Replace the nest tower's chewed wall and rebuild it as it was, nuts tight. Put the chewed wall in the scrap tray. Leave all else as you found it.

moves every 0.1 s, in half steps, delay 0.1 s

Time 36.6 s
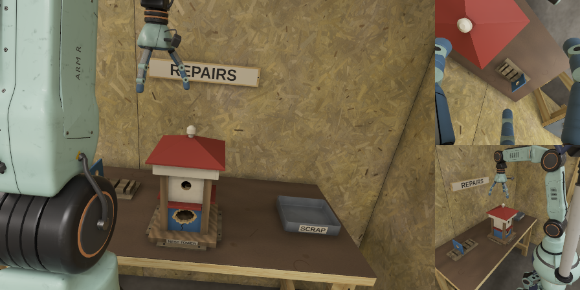C522 R458534426500600500403500478142t500418647i571541647m429541647e449469340

hold
B502500494
B508502480
B515503463
B520504449
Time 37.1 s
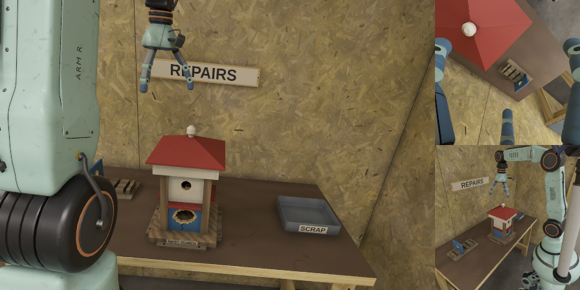C522 R463533428500600500401500483142t500418647i571541647m429541647e448469343

B524504441
B523504442
B519504451
B513503466
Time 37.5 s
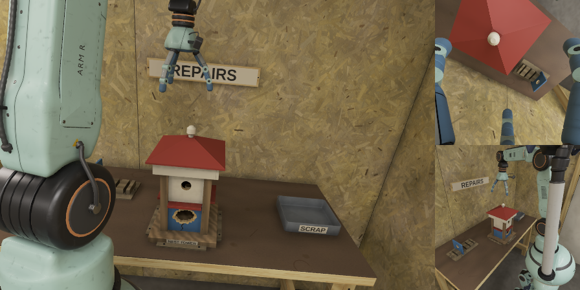C522 R477534434500600500400500500142t500418647i571541647m429541647e448469352

B506501484
hold
hold
hold
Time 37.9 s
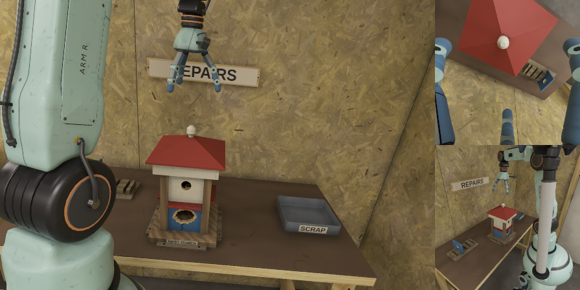C522 R480534434500600500400500503142t500418647i571541647m429541647e449469353

hold
hold
hold
hold
R503512499500510500500t500509500i492495500m508495500
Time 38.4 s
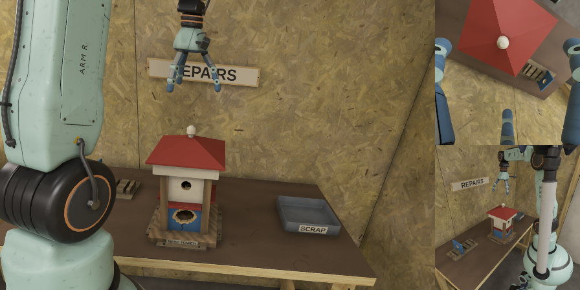C522 R479534434500600500400500503142t500418647i571541647m429541647e449469353

R504526500500524500500t500512500i490494500m510494500
R509538500500542500500t500511500i491495500m509495500
R511548501500556500500t500508499i491495499m509495499
R509554500500564500500t500506500i491495500m509495500
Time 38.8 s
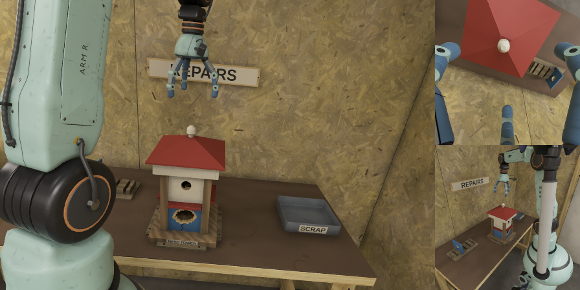C522 R481540434500600500404500527123t500431647i560535647m440535647e449469354

R507554499501566498500t500505500i491495500m509495500
R505548498501558498500t500506500i490494500m510494500
R503542499500550500500t500507500i491495500m509495500
R502534501500534500500t500508500i496498500m504498500
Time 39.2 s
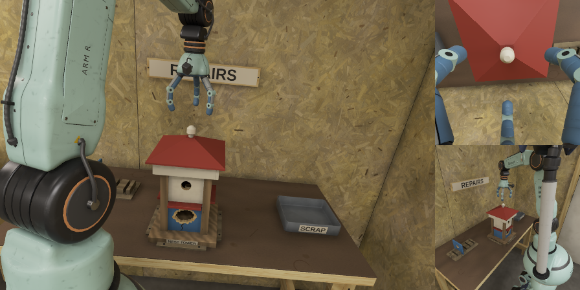C522 R482551434500600500426500567100t500438647i548528647m452528647e450470356

R500526500500516500500t500508500i497498500m503498500
R500514500502506501500t500501500i499500500m501500500
Rt500507500i484491498m516491498
Rt500502500i499499500m501499500
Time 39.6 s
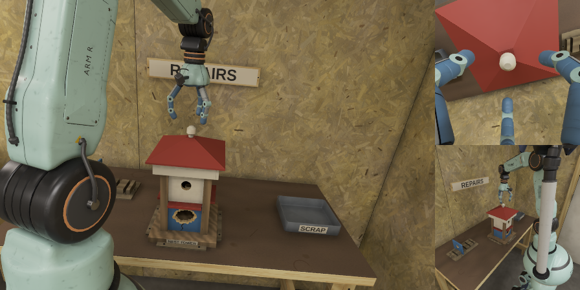C522 R482556434500600500435500576089t500445647i544526647m456526647e450470356

R500500500t500504500m498501500
R500504500t500505500i496498501m504498501
R500516500t500512500i496498500m504498500
R499530502498500499500
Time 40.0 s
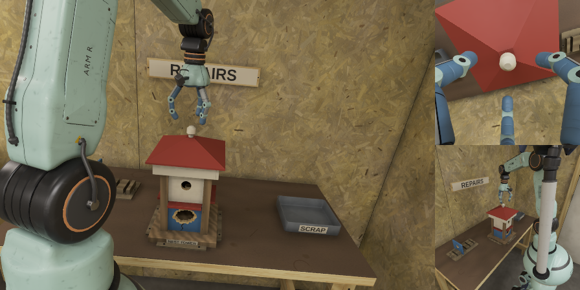C522 R482557434500600500435500576076t500452647i539522647m461522647e450470357

R499538502t500505500i496498500m504498500
R500538500t500504499i493496499m507496499
R500532500t500514496i480489494m519489494
R500526500t500501500i500499500m500499500
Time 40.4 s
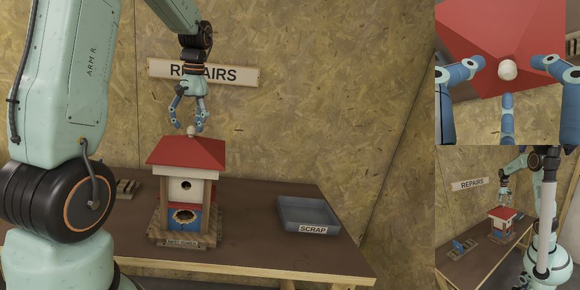C522 R482565434500600500435500576059t500461646i532519646m468519646e451471359

R500514500i505503501m495503501
R500504500
hold
hold
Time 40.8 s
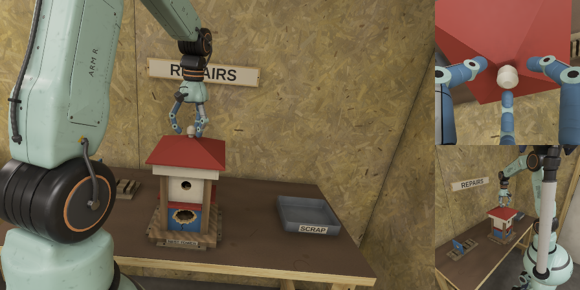C522 R482567434500600500435500576060t500462647i533519646m467519646e452471360

Rt500505500i496498500m504498500
hold
Rt500505500
Rt500505500i496498500m504498500
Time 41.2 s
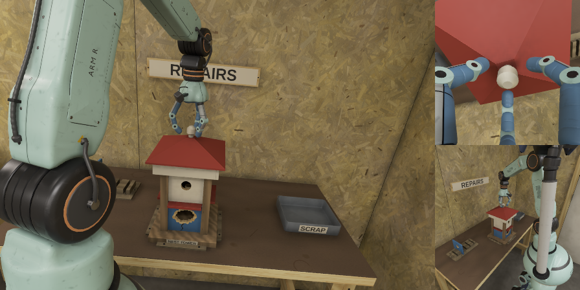C522 R482567434500600500435500576053t500466647i530517646m470518646e452471360

Rt500505500i496498500m504498500
Rt500505500i496498500m504498500
Rt500505500i496497500m503498500
Rt500505500i496497500m503498500
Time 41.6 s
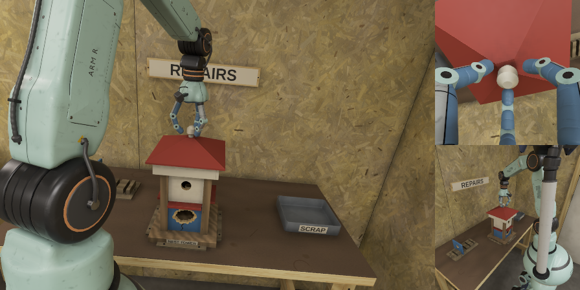C522 R482567434500600500435500576041t500473647i525515646m475515646e452471360

Rt500505500i496498500m503498500
Rt500505500i496498500m503498500
Rt500505500i496498500m503498500
Rt500505500i496498500m503498500
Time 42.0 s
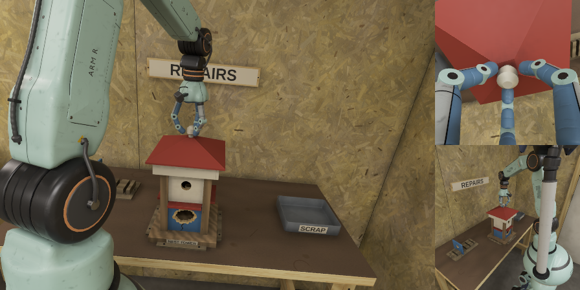C522 R482567434500600500435500576031t500479647i521512646m478513646e452471360

Rt500505500i496498500m503498500
Rt500499500i496498500m499501500
Rt500499499i496497500
Rt500507497i494496497m506496498
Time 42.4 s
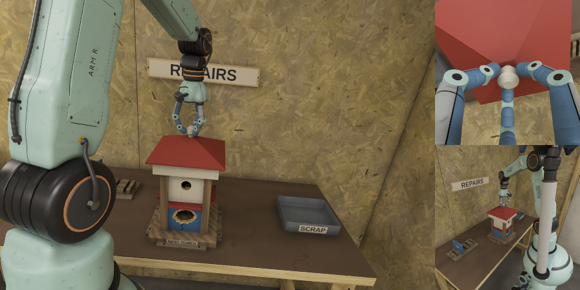C522 R482567434500600500435500576028t500480647i517511647m479513646e452471360

Rt500516493i485491491m517490492
hold
R500496500t500515493i483489490m516490492
R500478500t500517491i480487487m519488489
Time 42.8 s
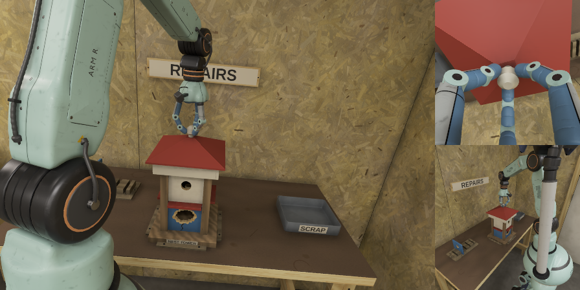C522 R482567434500600500435500576022t500483646i516510646m482511645e452471360

R499458502t500520490i477486485m522486487
R496438500t500522488i475484482m525485484
R486426497500504500500t500524486i472483479m528484481
R459432497500512500500t500525486i471482478m529483480
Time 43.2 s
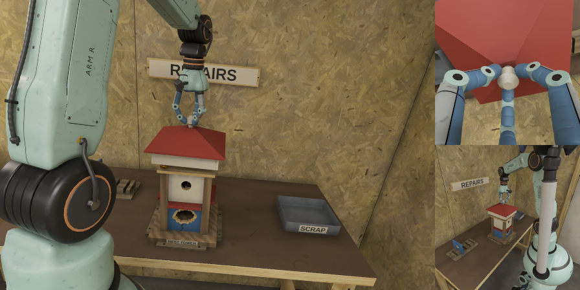C522 R481555434500600500436500577021t500483646i516510646m482511645e450470356

R428446496500520500500t500525485
R399468495500528500500
R382488493500534500500
R382506493502536501500
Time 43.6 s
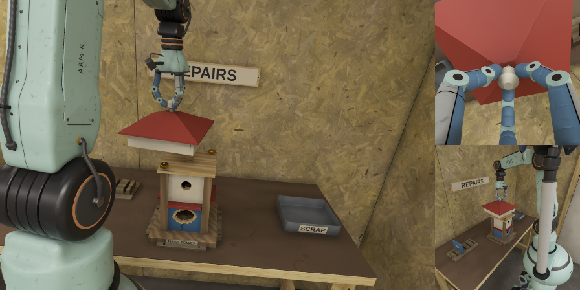C522 R461548433501600500452501588021t500484646i516510646m482511645e445468349

R379516494501538503500
R380524492501538503500
R382530493501536503500
R382536493501538503500
